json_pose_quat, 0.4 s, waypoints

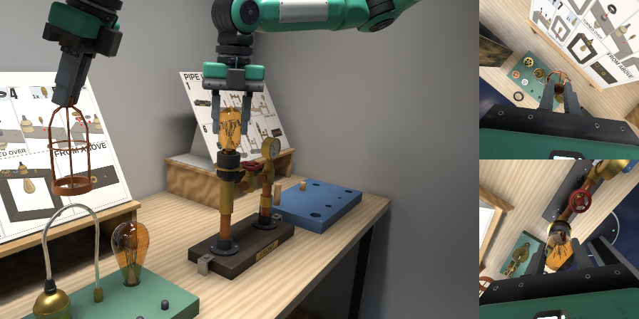R 429 118 292, 0 1 -100, -38 -92 -1, 44. L 407 407 359, 20 28 -94, 81 -58 0, 17. Base. Camera -176 481 427, 81 -52 -27, -53 -85 5
{"right": {"position": [0.429, 0.118, 0.292], "rotation": [0.004, -0.981, 0.196, -0.001], "gripper": 0.044}, "left": {"position": [0.407, 0.407, 0.359], "rotation": [0.080, -0.875, -0.451, -0.155], "gripper": 0.017}, "base": [0.000, 0.000, 0.000]}

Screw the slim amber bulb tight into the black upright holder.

{"right": {"rotation": [0.001, -0.785, 0.620, 0.003], "gripper": 0.039}, "left": {"gripper": 0.000}}
